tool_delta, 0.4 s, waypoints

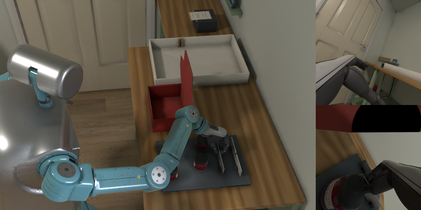R 256 1217 894, 18 94 -30, 98 -14 15, 0, tips 15 38 125, 21 53 126, 4 53 126. L -407 1301 1301, 97 21 11, 1 42 -91, 96, tips 15 12 123, 21 -106 124, 4 -106 125. Base. Camera 2049, 1 73 68, 100 -1 0

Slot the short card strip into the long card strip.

R494502483t501515495i499493496m500496497 L500500500500500500500 B500500500
